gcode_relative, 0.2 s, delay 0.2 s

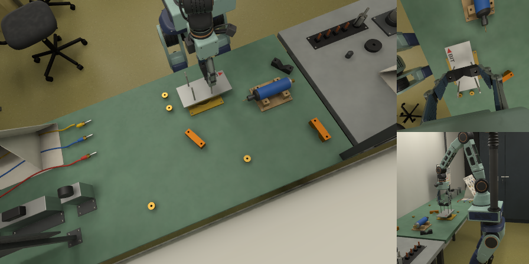R 376 -78 147, 0 0 -100, 100 0 0, 85. Base. Camera 832 -214 789, -37 4 -93, 36 93 -11

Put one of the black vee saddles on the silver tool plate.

G91 G1 X0.0 Y1.0 Z-9.6 A0.0 B-0.2 C-0.1 S75.6
